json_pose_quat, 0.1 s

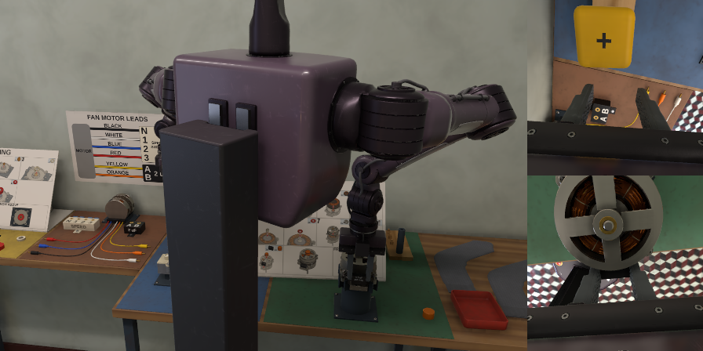R 363 -63 944, 0 0 -100, 46 -89 0, 35. L 421 681 989, 0 0 -100, -80 -59 0, 54. Base. Camera -643 -502 1606, 75 56 -35, 60 -80 0
{"right": {"position": [0.363, -0.063, 0.944], "rotation": [0.001, -0.972, -0.236, -0.001], "gripper": 0.035}, "left": {"position": [0.421, 0.681, 0.989], "rotation": [0.002, 0.893, -0.450, 0.001], "gripper": 0.054}, "base": [0.000, 0.000, 0.000]}

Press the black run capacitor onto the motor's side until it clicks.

{"right": {"position": [0.363, -0.063, 0.941], "rotation": [0.001, -0.972, -0.235, -0.001], "gripper": 0.000}, "left": {"position": [0.421, 0.682, 0.989]}}
